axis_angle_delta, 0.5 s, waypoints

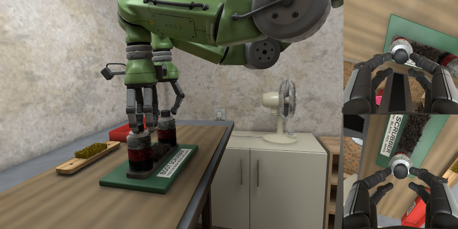R 425 -70 148, 0 0 -100, 91 41 0, 35, tips 19 -26 146, 18 25 147, -18 25 147, -18 -25 146. L 401 121 148, 0 0 -100, 28 -96 0, 35, tips 19 26 147, 18 -25 147, -18 -25 146, -18 25 146. Base. Camera 151 604 267, 34 -92 -18, -94 -34 -6

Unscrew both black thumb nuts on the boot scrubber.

right position: -1.2 -0.1 0.0; rotation: 0.00 0.00 -1.00 43.0; gripper: 3.5; thumb: 0.0 0.0 0.0; index: 0.0 0.0 0.0; middle: 0.0 0.0 0.0; ring: 0.0 0.0 0.0
left position: 0.1 1.3 0.0; rotation: 0.01 0.00 -1.00 43.0; gripper: 3.5; index: 0.0 0.0 0.0; middle: 0.0 0.0 0.0; ring: 0.0 0.0 0.0
base: 0.0 0.0 0.0
